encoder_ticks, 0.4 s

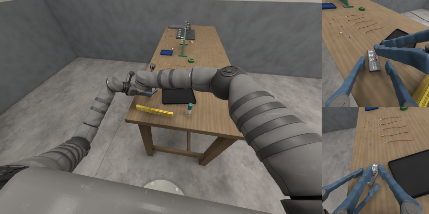R joints 91 -11 -112 66 -150 76 72, 681 162 78, 71 3 -71, 3 -100 -1, 16. L joints 26 27 -11 92 -139 78 -59, 664 200 39, 55 -61 -57, -74 -67 0, 66. Camera 96 12 572, 63 10 -77, 16 -99 0
3081,1921,778,2797,343,2913,2863,16,2341,2351,1921,3093,465,2939,1377,66

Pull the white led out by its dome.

3049,1910,773,2749,335,2881,2860,16,2335,2334,1924,3072,460,2924,1360,66
